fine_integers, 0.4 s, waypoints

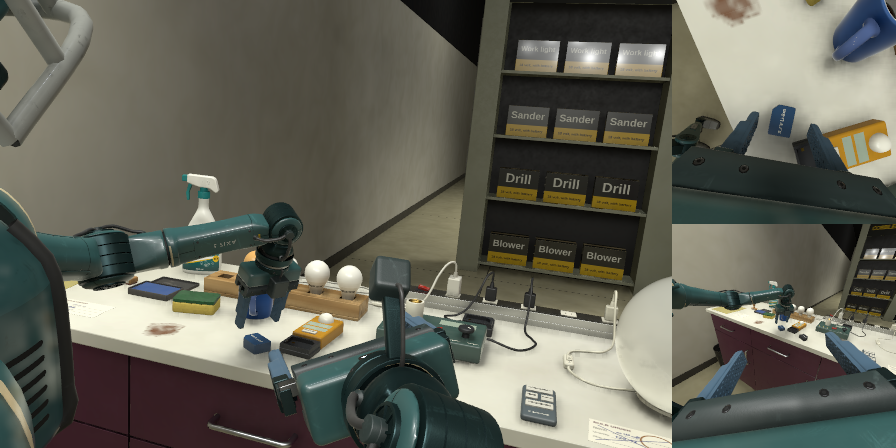R 385 -58 1162, 22 97 -11, 94 -18 28, 110. L 513 530 964, -6 31 -95, 98 21 0, 68. Camera 146 -499 1368, 44 88 -19, 90 -44 7
38471,-5759,116174,-13317,-14159,-15019,11000,51251,53028,96405,-18087,-22357,-3001,6789

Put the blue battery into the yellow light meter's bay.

38474,-5766,116177,-13316,-14158,-15021,11000,51061,53401,92484,-17983,-22433,-2983,5860
